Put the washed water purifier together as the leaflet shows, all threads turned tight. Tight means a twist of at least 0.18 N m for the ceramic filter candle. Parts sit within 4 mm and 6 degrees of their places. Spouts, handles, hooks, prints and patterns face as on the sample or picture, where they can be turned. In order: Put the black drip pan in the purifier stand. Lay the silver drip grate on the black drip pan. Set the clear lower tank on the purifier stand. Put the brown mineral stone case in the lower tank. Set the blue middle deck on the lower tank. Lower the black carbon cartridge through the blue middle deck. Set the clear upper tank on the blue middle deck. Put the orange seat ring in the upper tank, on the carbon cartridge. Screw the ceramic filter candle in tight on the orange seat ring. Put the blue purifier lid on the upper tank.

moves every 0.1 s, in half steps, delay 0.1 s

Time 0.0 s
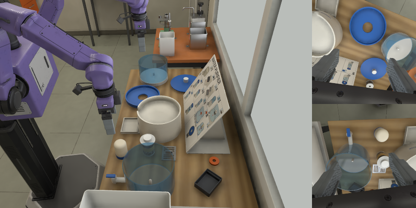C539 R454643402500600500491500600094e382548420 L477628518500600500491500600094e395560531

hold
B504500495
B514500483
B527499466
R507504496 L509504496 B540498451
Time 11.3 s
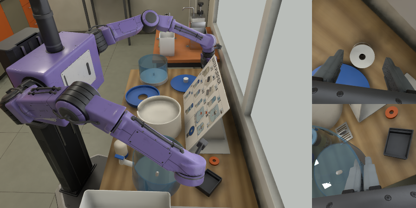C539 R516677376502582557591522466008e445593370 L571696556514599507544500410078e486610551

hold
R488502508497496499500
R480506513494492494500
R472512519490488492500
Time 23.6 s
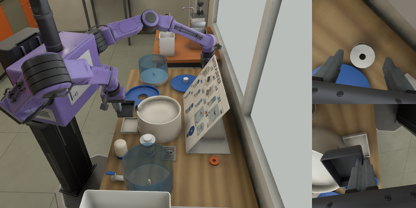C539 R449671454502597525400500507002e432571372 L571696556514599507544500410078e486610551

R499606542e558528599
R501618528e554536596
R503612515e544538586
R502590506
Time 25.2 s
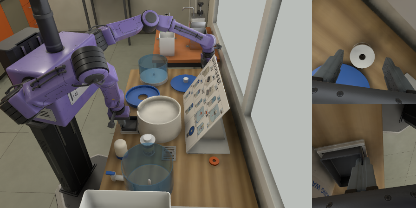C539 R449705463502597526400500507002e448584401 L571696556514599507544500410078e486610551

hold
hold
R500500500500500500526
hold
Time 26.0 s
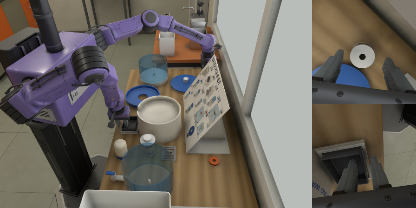C539 R449705463502597525400500507028e448583401 L571696556514599507544500410078e486610551

R503432493496510501500
R506414484491524501500
R515414468488538503500e457444456
R524424449486546504500e457450449
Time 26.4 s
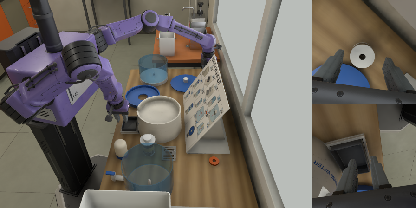C539 R450694462504597522401500514028e444578397 L571696556514599507544500410078e486610551

R534444432486548504500
R544462421486548507500
R550474417486548507500
R557478419486548507500
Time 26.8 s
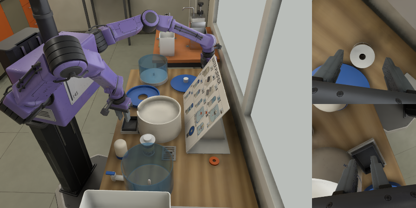C539 R455685451506599513409500541028e437570389 L571696556514599507544500410078e486610551

R560478424487548509500
R564476429487548509500e491500472
R566474433488548510500
R568470436488548510500
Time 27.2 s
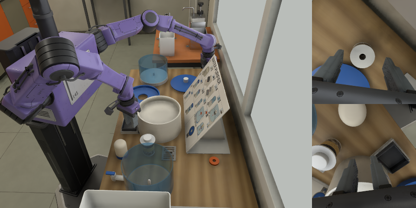C539 R466681439503600505423500564028e435569383 L571696556514599507544500410078e486610551

R571472441489548512500
R576478448489548512500
R580492454490548514500
R583504459492546513500e537536516
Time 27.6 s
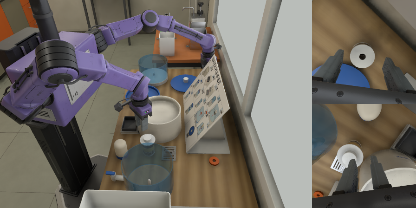C539 R478677429497600498444500583028e435570381 L571696556514599507544500410078e486610551

R585516466492548513500e544548519
R584526471494548513500
R580538476494548513500
R574550478495548515500
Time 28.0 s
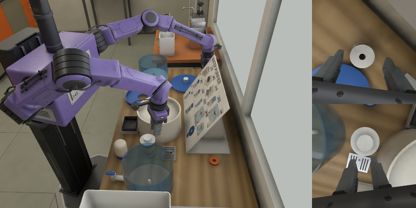C539 R493680423486599496472500596028e444579385 L571696556514599507544500410078e486610551

R563562483497546514500
R550574489497546514500
R533580492499542513500
R519578497499536510500
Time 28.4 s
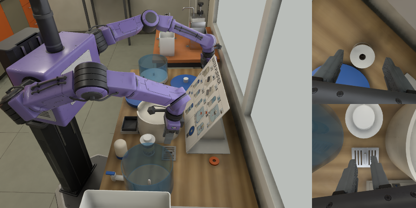C539 R502690421478597499496500600028e450590389 L571696556514599507544500410078e486610551

R509562499501524504500
hold
R500514500500504500500
hold
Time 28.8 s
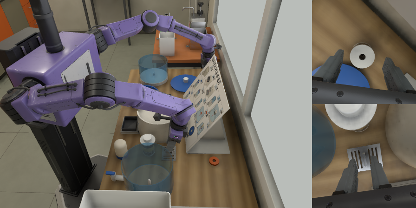C539 R504699420474597502509500600028e454600391 L571696556514599507544500410078e486610551

hold
hold
R500520500
R501538502
R498552501
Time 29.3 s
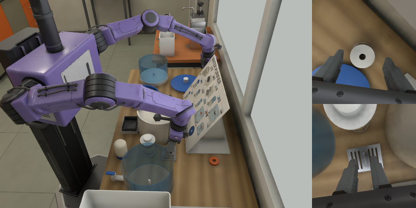C539 R504701421474597502509500600028e454600391 L571696556514599507544500410078e486610551

R500550500
R500536500
hold
R498506501
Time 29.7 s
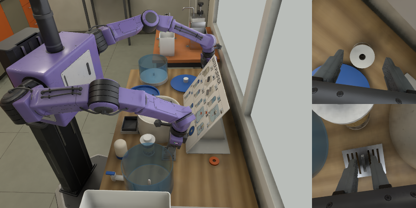C539 R504708421474597502509500600028e455606393 L571696556514599507544500410078e486610551

hold
hold
R500500500500500500472
hold
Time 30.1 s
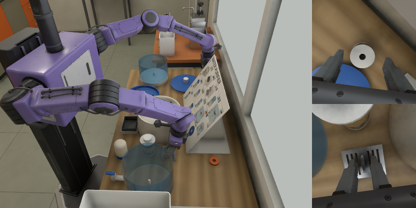C539 R504709421474597502509500600028e455607393 L571696556514599507544500410078e486610551

hold
hold
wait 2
R499486498500498500500
R499460498500490500500e495476489
